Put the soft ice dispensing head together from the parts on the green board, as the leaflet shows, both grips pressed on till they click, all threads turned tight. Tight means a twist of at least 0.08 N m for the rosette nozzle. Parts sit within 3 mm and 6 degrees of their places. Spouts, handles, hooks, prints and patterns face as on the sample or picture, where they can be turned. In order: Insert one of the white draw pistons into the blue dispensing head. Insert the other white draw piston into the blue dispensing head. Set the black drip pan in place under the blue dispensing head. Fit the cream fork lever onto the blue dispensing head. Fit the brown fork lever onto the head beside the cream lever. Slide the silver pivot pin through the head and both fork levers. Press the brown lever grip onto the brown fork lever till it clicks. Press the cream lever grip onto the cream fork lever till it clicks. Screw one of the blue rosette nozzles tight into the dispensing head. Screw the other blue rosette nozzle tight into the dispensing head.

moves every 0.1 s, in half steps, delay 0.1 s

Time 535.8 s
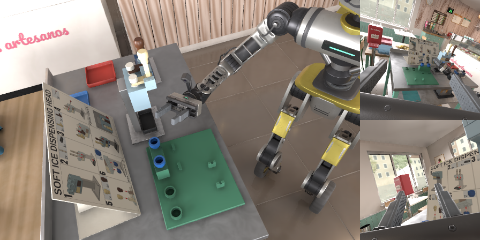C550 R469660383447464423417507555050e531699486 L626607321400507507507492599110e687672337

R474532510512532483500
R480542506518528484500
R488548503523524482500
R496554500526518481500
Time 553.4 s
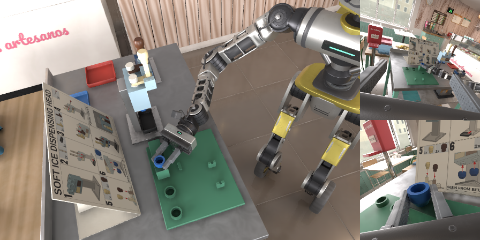C550 R462687359441509420419499559035e513685473 L626607321400507507507492599110e687672337

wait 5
R504482506
R509464515
R513458534500504500500
R511466555500508500500e499488548
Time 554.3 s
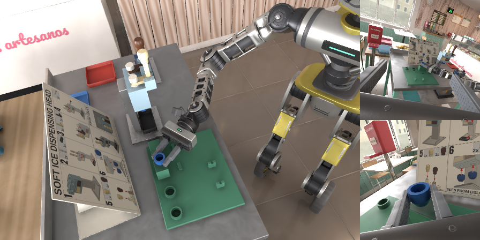C550 R463683361441509420419499559034e511683475 L626607321400507507507492599110e687672337

R497484577500516500500
R481504594498524499500
R471514607498530499500
R468518615500532500500
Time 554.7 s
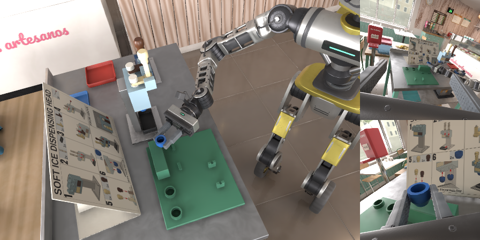C550 R462680376432509427427500568034e513681487 L626607321400507507507492599110e687672337

R469518617500532500500
R469518617500534500500
R467516616500534500500
R462510612500532500500
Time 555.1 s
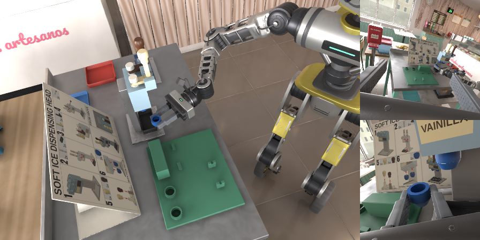C550 R456683401418509444444500583034e517678502 L626607321400507507507492599110e687672337

R452486590500528500500
R442462562500522500500
R447458532500514500500
R462464512
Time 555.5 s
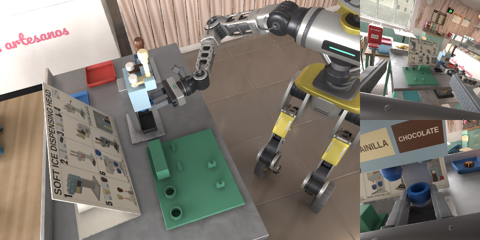C550 R447681420408509461461500592034e517669510 L626607321400507507507492599110e687672337

R481480503
hold
hold
R500500500
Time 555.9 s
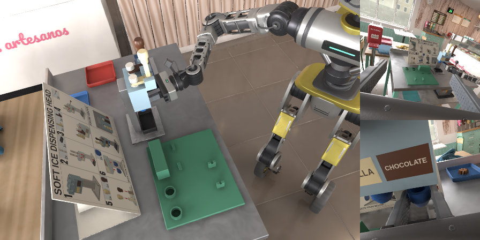C550 R442676421407509464463500593034e516667509 L626607321400507507507492599110e687672337

R500498500
R500488500501500503500
R498480499
R498480499501496503500
R500486500500490500500
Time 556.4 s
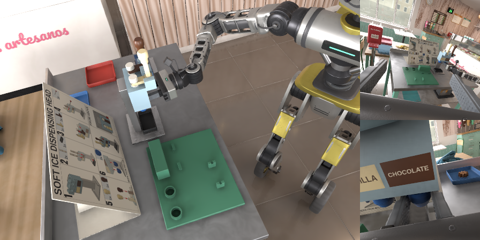C550 R441673421407508463463499593034e515666510 L626607321400507507507492599110e687672337

R500494500500482500500
R500492500499474502500e503448528
R500492500499468502500e507448529
R501492498500466500500
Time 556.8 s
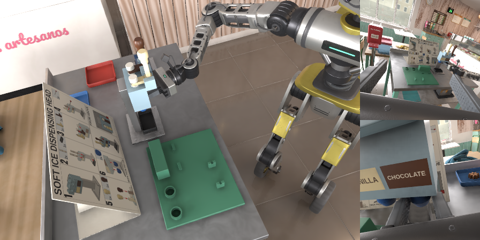C550 R442673421414508449449499586034e515657514 L626607321400507507507492599110e687672337

R501492498500468500500
R500494500499474502500
R500498500499482502500
R500504500499490502500
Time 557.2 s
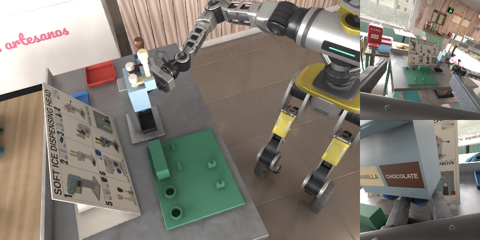C550 R442673420428508431431499572034e519656519 L626607321400507507507492599110e687672337

R499506502
hold
hold
R499506502503500499510
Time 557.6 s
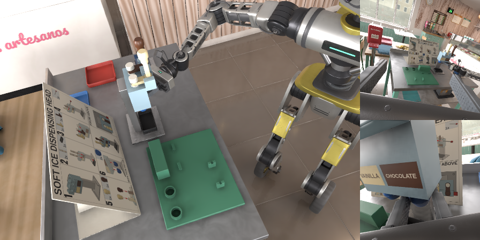C550 R442673420430508429429499570034e520658519 L626607321400507507507492599110e687672337

R499506502503500499507
R500504500500500500500
hold
R504500502497506503500
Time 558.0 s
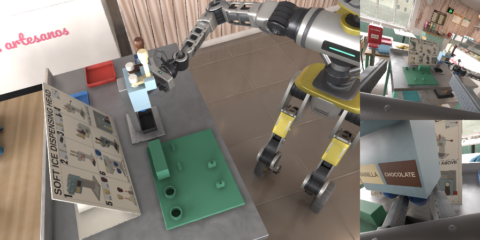C550 R442673420430508429429499570041e520657519 L626607321400507507507492599110e687672337

R510494502490514509500
R505492493489514510500
R489496484
R475498476
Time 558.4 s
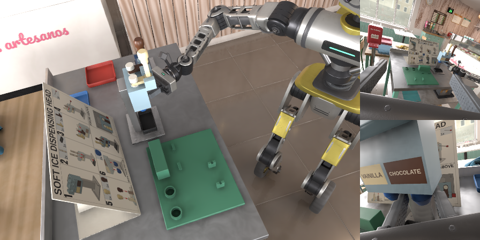C550 R442672420424501435435500576042e521664518 L626607321400507507507492599110e687672337

R473500473
R478500482
R483500499
R494500515
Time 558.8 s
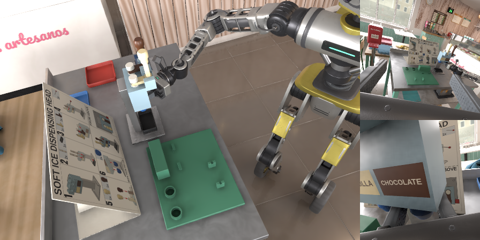C550 R437672416425500434434499575041e517665513 L626607321400507507506492599110e687672337

R512502523
R524502526
R527500529
R522500519
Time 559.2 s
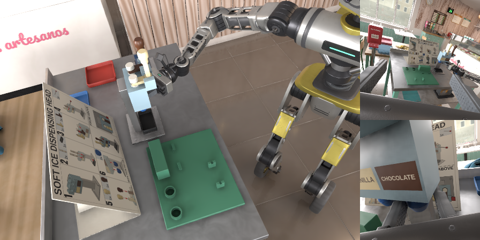C550 R440672420425501434434499575042e520664516 L626607321400507507507492599110e687672337

R518500504
R506500487
R488500477
R474500474
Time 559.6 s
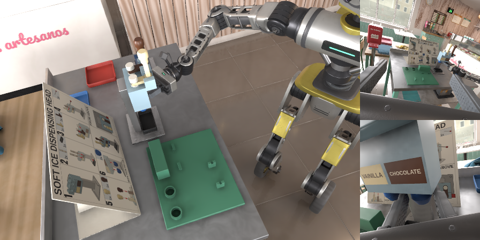C550 R442672420424501434434499576042e521664518 L626607321400507507507492599110e687672337

R473500473
R477500482
R483500499
R494500515
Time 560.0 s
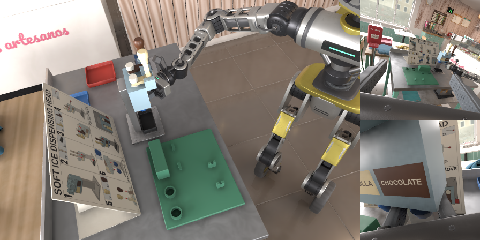C550 R437672416425500434434499575041e517664513 L626607321400507507507492599110e687672337

R511500524
R524500526
R527500529
R522500519
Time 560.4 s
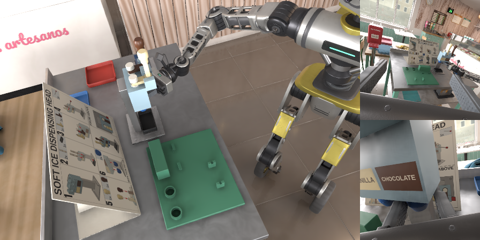C550 R440672420425501434434499575042e519663516 L626607321400507507507492599110e687672337

R518502504
R506502487
R488500477
R476498474
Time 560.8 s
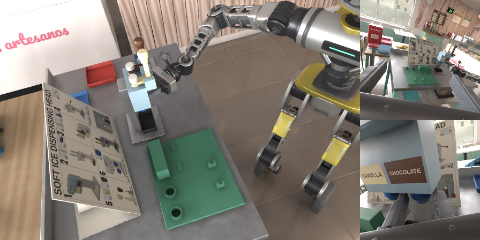C550 R442672420424501434434499576042e521663518 L626607321400507507507492599110e687672337

R473500473
R477500482
R483500499
R494500515
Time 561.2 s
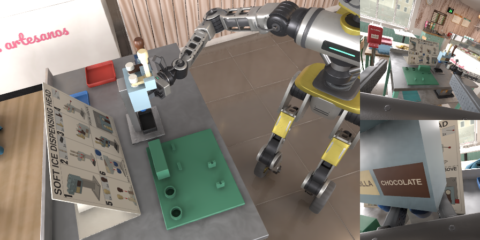C550 R437672416425500434434499575041e517664513 L626607321400507507506492599110e687672337

R509500524
R524500526
R527502529
R524500519
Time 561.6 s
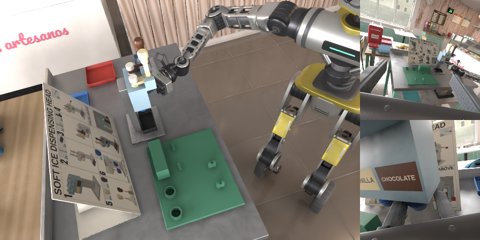C550 R440672420425501434434499575042e519663516 L626607321400507507507492599110e687672337

R518502504
R506500487
R488500477
R476498474
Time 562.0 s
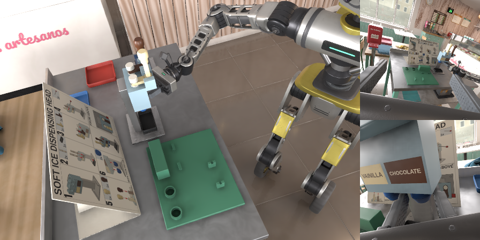C550 R442672420425501434434499575042e521662518 L626607321400507507507492599110e687672337

R473500473
R476500481
R481502498
R495502515
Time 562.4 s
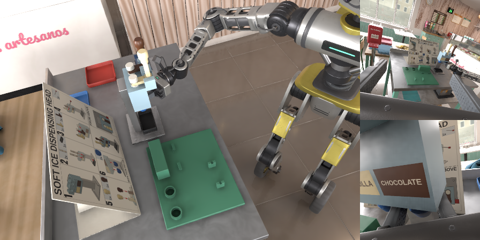C550 R437672416425500434434499575041e516663513 L626607321400507507506492599110e687672337

R515500526
R524498521
R519496512
R512496503500500500497
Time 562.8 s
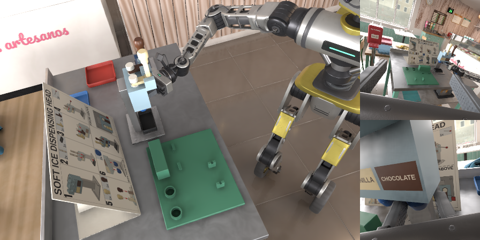C550 R440672420425501434434499575041e519662516 L626607321400507507507492599110e687672337

hold
R503500499500500500497
hold
R500500500500500500497
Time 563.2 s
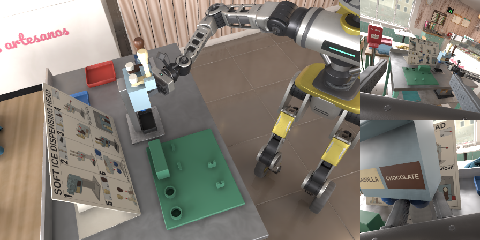C550 R441672420425501434434499575035e519661517 L626607321400507507507492599110e687672337

hold
R500500500500494500500
R501500498500486500500
R501500498500476500500
R503500499500470500500
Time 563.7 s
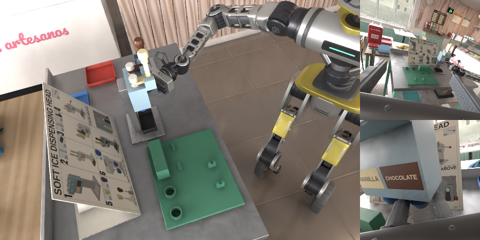C550 R441672419429501429429500571035e520662517 L626607321400507507507492599110e687672337

R504500500500470500500
R504500502500472500500
R504500502500478500500
R502500501499484502500
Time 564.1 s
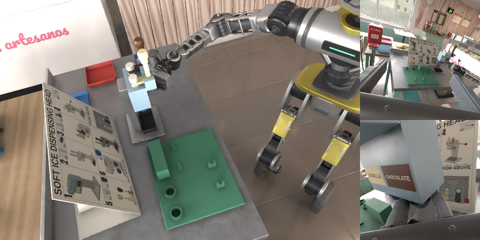C550 R442672419445501416416500555035e523672515 L626607321400507507507492599110e687672337

hold
R500500500500496500500
hold
hold
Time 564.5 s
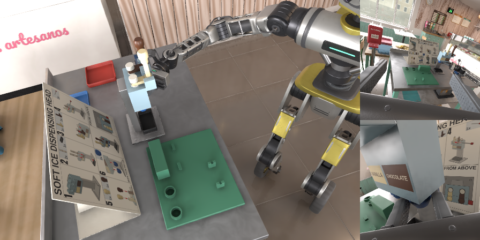C550 R442672419450500413413500550035e524675514 L626607321400507507507492599110e687672337

R500500500500500500507
hold
hold
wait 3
R508500517
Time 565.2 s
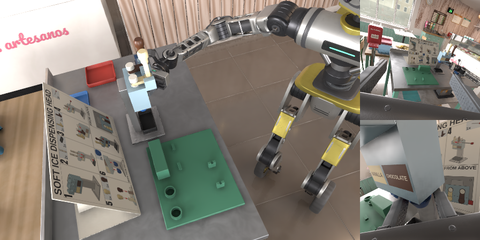C550 R442672419450500413413500550042e524675514 L626607321400507507507492599110e687672337

R520500535
R533498556
R539492567
R542482573
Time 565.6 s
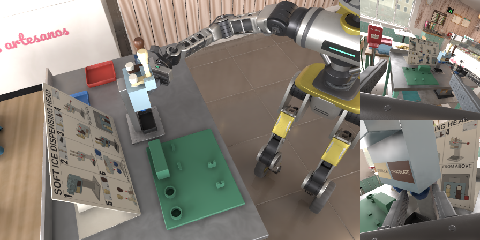C550 R446672426450500413413500550042e529675519 L626607321400507507507492599110e687672337

R542472573
R540468570
R535470561
R526476546
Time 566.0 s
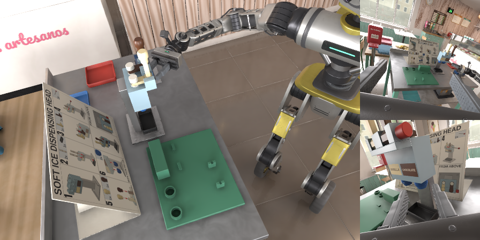C550 R454667441450501413413500550042e542674528 L626607321400507507507492599110e687672337

R517484531
R509492515
hold
hold
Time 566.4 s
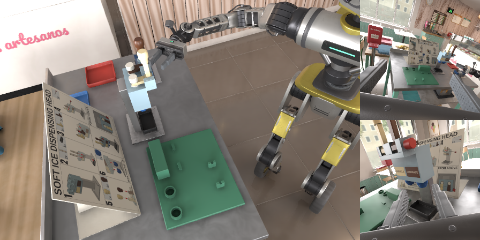C550 R459663448450501413413500550042e548674531 L626607321400507507507492599110e687672337

hold
hold
hold
hold
